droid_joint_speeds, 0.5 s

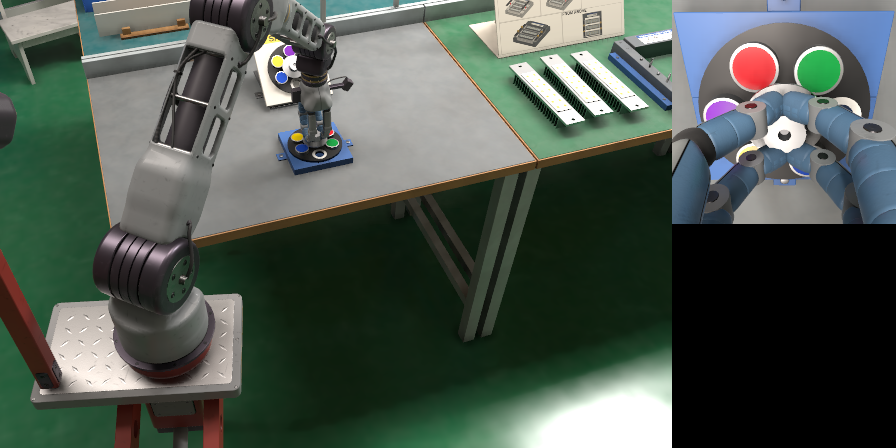R joints 28 44 87 0 49 137, 860 -295 53, 0 0 -100, -96 -27 0, 0, tips 19 -6 147, 18 5 147, -18 7 146, -18 -4 146. Torso joints 366. Base. Camera -435 -231 1084, 69 -6 -72, -8 -100 1

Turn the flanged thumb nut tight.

[0.00, 0.00, 0.00, 0.00, 0.00, 0.91, 0.86, 0.000, -0.043, 0.008, 0.000, 0.055, 0.012, 0.000, 0.050, 0.012, 0.000, -0.054, 0.012, 0.000, 0.000, 0.000, 0.000]
